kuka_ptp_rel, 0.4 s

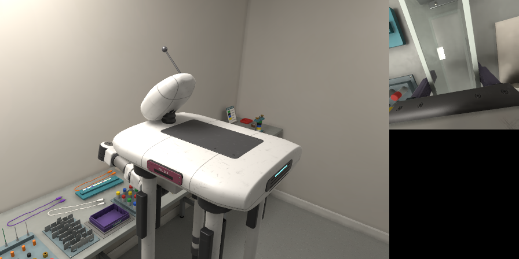R joints 0 95 100 88 95 80 92, 691 -384 74, 17 1 -99, -1 -100 -1, 86. Torso joints 672. Base. Camera -480 703 966, 56 -75 -35, -78 -62 6

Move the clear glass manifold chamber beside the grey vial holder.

PTP_REL {A1 -1.70, A2 1.88, A3 -1.41, A4 3.46, A5 -1.23, A6 1.31, A7 -1.42}
GRIP(76.1)
